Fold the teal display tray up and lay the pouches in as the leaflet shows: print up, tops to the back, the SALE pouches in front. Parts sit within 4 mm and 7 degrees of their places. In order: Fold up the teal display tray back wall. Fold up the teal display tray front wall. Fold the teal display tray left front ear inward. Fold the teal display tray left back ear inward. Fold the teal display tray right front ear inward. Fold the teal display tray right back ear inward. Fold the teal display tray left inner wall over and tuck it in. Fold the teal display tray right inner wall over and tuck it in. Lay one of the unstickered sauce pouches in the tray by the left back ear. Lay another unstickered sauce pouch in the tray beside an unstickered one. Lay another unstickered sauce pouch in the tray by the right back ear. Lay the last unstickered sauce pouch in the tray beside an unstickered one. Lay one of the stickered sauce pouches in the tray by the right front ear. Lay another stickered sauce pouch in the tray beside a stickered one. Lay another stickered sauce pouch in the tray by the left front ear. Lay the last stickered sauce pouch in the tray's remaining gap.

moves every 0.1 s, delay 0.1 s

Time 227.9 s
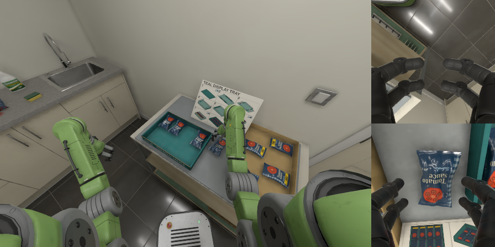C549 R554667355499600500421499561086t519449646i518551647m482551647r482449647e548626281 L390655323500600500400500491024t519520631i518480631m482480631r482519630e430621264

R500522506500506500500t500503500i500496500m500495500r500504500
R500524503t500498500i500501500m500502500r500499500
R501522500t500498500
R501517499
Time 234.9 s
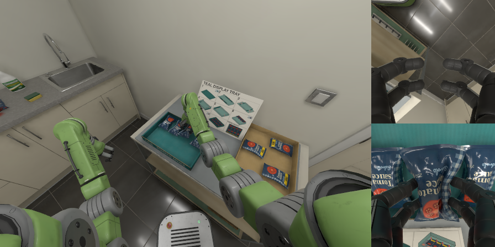C550 R503670382500600500417500556046t518472647i518534648m482531647r482477648e526615309 L390656323500600500400500491024t519520631i518480631m482480631r482519630e430621263

hold
Ri500492499m500494499
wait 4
R501503498t500504499
R500508498
R500514497
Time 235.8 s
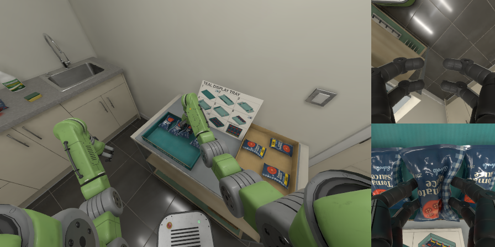C550 R503672382500600500417500556046t518472647i518534648m482532648r482477648e526616309 L390656323500600500400500491024t519520631i518480631m482480631r482519630e430621263

R500517497i500491498m500492498
R501517498501500500500r500508498
R501513498
R501508499t500505499i500491498m500492499r500509498
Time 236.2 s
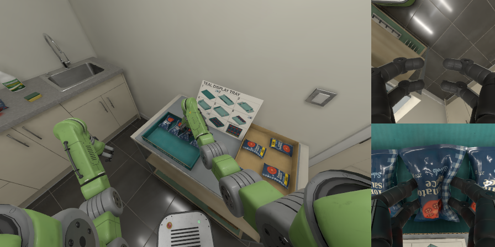C550 R503679382500600500417500556046t518472647i518533648m482531647r482477648e526618308 L390656323500600500400500491024t519520631i518480631m482480631r482519630e430621263

R501505499
Ri500490499m500491499r500510498
R501501498t500506499
Ri500489498
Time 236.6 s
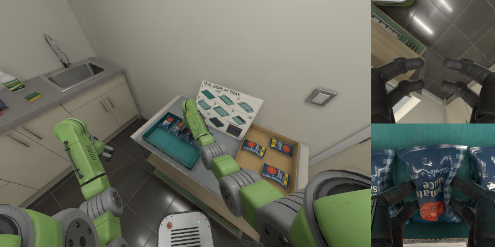C550 R503681382500600500417499556046t518472647i518533647m482532647r482477648e526619308 L390656323500600500400500491024t519520631i518480631m482480631r482519630e430622263

Ri500490499
Rt500504499m500492499r500508498
Rt500499500i500496499m500497499r500501499
Rt500490500i500505500m500506500r500488500
Rt501485500i500510499m500511499r500480499
Rt501487499i500509499m500510499r500482498
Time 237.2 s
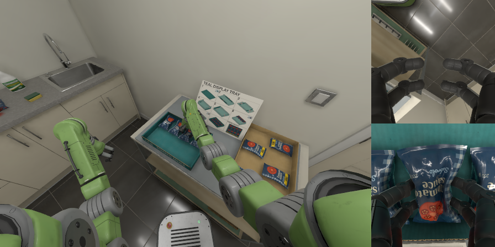C550 R503681382500600500417499556053t518467648i518536648m482535647r482472648e526619308 L390656323500600500400500491024t519520631i518480631m482480631r482519630e430622263

R501499499t501491499i500506499m500507499r500486498
Rt500496499m500505499r500493498
Rt499500500i500501500m500501500r500499500
Rt500502500m500499500r500502500
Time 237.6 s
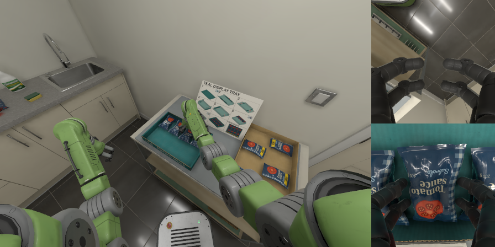C550 R503681382500600500417500556076t519453647i518545647m482546647r482453646e526619308 L390656323500600500400500491024t519520631i518480631m482480631r482519630e430621263

Rt500502500i500499500
R501498499
R501491499
R501481499
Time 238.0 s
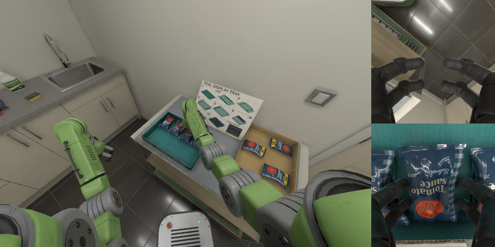C550 R503681382500600500417500556074t519455646i518545647m482545647r482455646e526619308 L390656323500600500400500491024t519520631i518480631m482480631r482519630e430622263

R501468499
R501460498
R501464498
R501475499
